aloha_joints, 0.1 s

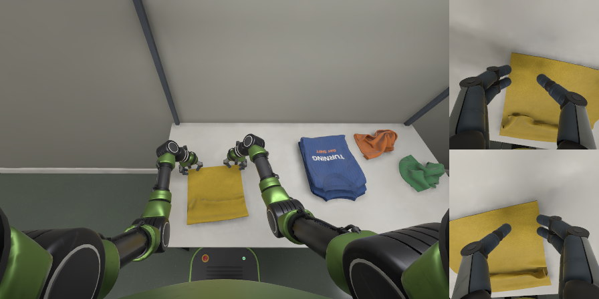R joints -11 18 66 40 -77 97, 565 -57 847, 0 0 -100, -5 -100 0, 42, tips 0 -30 146, 12 28 146, -12 29 147. L joints 3 10 77 40 -81 96, 541 177 847, 0 0 -100, 23 -97 0, 42, tips 0 30 146, 12 -29 147, -12 -29 147. Torso joints 747. Base. Head 0 57. Camera 104 1 1739, 54 0 -84, 0 -100 0
[0.053, 0.174, 1.347, 0.691, -1.415, 1.677, 0.33, 0.000, 0.030, 0.146, 0.012, -0.029, 0.147, -0.012, -0.029, 0.147, -0.191, 0.313, 1.155, 0.699, -1.337, 1.685, 0.33, 0.000, -0.030, 0.146, 0.012, 0.028, 0.146, -0.012, 0.029, 0.147, 0.747, 0.000, 0.000, 0.000, 0.001, 1.000]

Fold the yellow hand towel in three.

[0.055, 0.209, 1.249, 0.700, -1.407, 1.587, 0.33, 0.000, 0.030, 0.146, 0.012, -0.029, 0.147, -0.012, -0.029, 0.147, -0.191, 0.361, 1.034, 0.709, -1.329, 1.580, 0.33, 0.000, -0.030, 0.146, 0.012, 0.028, 0.146, -0.012, 0.028, 0.147, 0.747, 0.000, 0.000, 0.000, 0.000, 1.000]
